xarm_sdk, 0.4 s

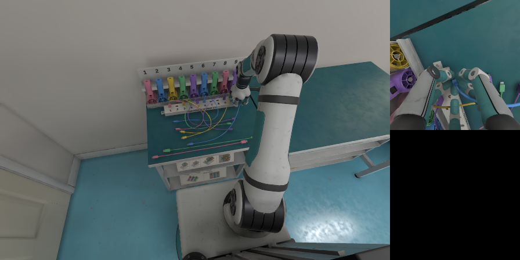R 631 -190 57, 12 -12 -99, -33 93 -15, 11, tips 0 -15 145, 11 -3 142, 7 10 143, -9 11 143, -12 -4 143. Base. Head -10 56. Camera 13 174 756, 55 -10 -83, -17 -99 0
arm.set_servo_cartesian([631.3, -189.8, 57.2, -171.2, 4.1, -159.7])
arm.set_gripper_position(61)
arm.move_thumb(0.0, -15.4, 144.5)
arm.move_index(11.3, -3.0, 142.3)
arm.move_middle(6.8, 9.6, 142.6)
arm.move_ring(-8.6, 10.6, 143.4)
arm.move_little(-11.6, -3.9, 143.1)
base.move(0.0, 0.0, 0.0)
head.move(-9.8, 55.8)

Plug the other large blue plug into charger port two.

arm.set_servo_cartesian([641.9, -188.9, 55.5, -180.2, 0.1, -161.1])
arm.set_gripper_position(0)
arm.move_thumb(0.0, -11.4, 142.7)
arm.move_index(7.3, -3.0, 141.3)
arm.move_middle(4.9, 6.5, 140.7)
arm.move_ring(-4.4, 5.8, 140.4)
arm.move_little(-7.5, -2.8, 141.2)
